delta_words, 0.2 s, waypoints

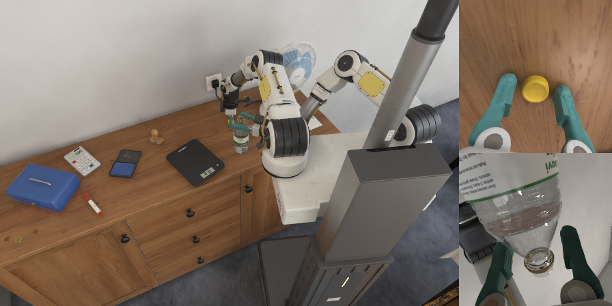R 21 873 919, -91 0 42, -42 0 -91, 55. L -16 1017 1074, 0 100 0, -1 0 -100, 43. Camera 1839, -2 76 65, 100 2 0

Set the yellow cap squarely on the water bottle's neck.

R right 0 close 40 L left 1
